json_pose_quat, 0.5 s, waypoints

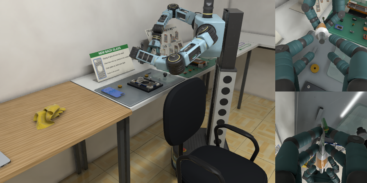R 407 -55 112, 17 43 -89, -96 29 -4, 0, tips 18 -4 129, 19 10 130, -19 13 129, -19 -11 130. L 431 37 136, -27 -86 -43, -96 24 12, 25, tips 19 21 131, 19 -21 131, -19 -21 131, -19 21 131. Base. Camera 301 1733 685, 11 -90 -43, -99 -12 0
{"right": {"position": [0.407, -0.055, 0.112], "rotation": [0.203, -0.583, 0.777, 0.126], "gripper": 0.000, "thumb": [0.018, -0.004, 0.129], "index": [0.019, 0.010, 0.130], "middle": [-0.019, 0.013, 0.129], "ring": [-0.019, -0.011, 0.130]}, "left": {"position": [0.431, 0.037, 0.136], "rotation": [0.449, 0.544, -0.648, 0.285], "gripper": 0.025, "thumb": [0.019, 0.021, 0.131], "index": [0.019, -0.021, 0.131], "middle": [-0.019, -0.021, 0.131], "ring": [-0.019, 0.021, 0.131]}, "base": [0.000, 0.000, 0.000]}

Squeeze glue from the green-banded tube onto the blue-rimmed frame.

{"right": {"position": [0.411, -0.061, 0.115], "rotation": [0.206, -0.559, 0.794, 0.120], "thumb": [0.018, 0.005, 0.125], "index": [0.019, -0.005, 0.122], "middle": [-0.019, -0.005, 0.120], "ring": [-0.019, 0.007, 0.121]}, "left": {"position": [0.467, 0.098, 0.140], "rotation": [0.361, 0.617, -0.651, 0.256], "gripper": 0.040, "thumb": [0.019, 0.029, 0.131], "index": [0.019, -0.029, 0.131], "middle": [-0.019, -0.029, 0.131], "ring": [-0.019, 0.029, 0.131]}}
